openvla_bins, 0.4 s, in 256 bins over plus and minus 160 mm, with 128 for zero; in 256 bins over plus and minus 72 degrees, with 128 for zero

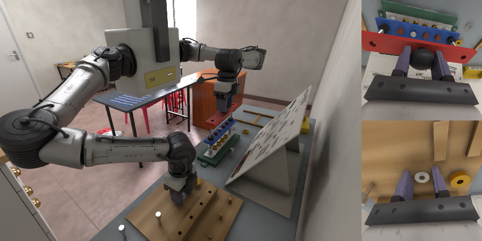R 3 229 535, 3 88 47, 58 -40 71, 38. L 172 -57 677, 4 89 46, 61 -39 69, 42. Base. Camera 472, -4 -88 -47

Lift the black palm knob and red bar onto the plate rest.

128 128 128 128 128 128 103 167 99 170 128 128 128 87 128 128 128
